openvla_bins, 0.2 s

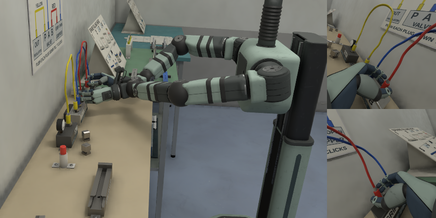R -320 -115 1625, -92 26 -31, -40 -49 78, 20, tips 13 23 104, 20 56 105, 5 55 104, -8 34 53. L -318 -61 1491, -92 -3 40, 38 -37 85, 21, tips 12 -22 105, 20 -56 105, 5 -55 105, -8 -34 55. Base. Camera 621, 7 -92 -39

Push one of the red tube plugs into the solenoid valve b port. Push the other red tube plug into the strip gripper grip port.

142 125 132 128 128 128 69 128 128 128 128 128 128 128 129 128 128 128 129 142 128 123 128 128 128 69 128 128 128 128 128 128 128 128 128 128 128 128 128 128 128
